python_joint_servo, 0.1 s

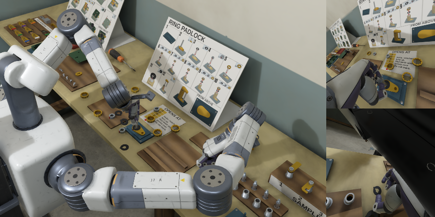R joints 100 50 -101 76 127 -113 -110, 486 -331 18, -9 -13 -99, -82 58 0, 23, tips 16 21 107, 17 73 108, 6 44 74, -10 40 66, -21 39 59. L joints 121 9 -101 118 89 -99 151, 422 -1 58, 9 -10 -99, -72 -70 0, 9, tips 18 -30 107, 18 -63 108, 6 -45 63, -10 -43 56, -22 -42 51. Torso joints 513. Base. Camera -173 -817 952, 51 57 -64, 76 -65 1
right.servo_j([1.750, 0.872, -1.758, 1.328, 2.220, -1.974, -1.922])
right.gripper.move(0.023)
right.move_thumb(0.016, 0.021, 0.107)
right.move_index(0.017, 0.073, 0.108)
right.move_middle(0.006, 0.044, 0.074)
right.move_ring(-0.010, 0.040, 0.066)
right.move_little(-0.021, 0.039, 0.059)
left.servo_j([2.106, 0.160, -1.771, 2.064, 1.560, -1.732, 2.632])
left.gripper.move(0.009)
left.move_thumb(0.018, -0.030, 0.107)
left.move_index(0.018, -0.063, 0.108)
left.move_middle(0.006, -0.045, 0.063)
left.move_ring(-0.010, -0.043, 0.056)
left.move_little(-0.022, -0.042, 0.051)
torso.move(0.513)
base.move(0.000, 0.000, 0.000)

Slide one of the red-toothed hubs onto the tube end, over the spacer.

right.move_middle(0.006, 0.044, 0.073)
right.move_ring(-0.010, 0.041, 0.065)
left.servo_j([2.066, 0.145, -1.809, 2.079, 1.515, -1.711, 2.671])
left.gripper.move(0.000)
left.move_thumb(0.018, -0.033, 0.105)
left.move_index(0.018, -0.057, 0.106)
left.move_ring(-0.011, -0.043, 0.055)
left.move_little(-0.022, -0.041, 0.051)
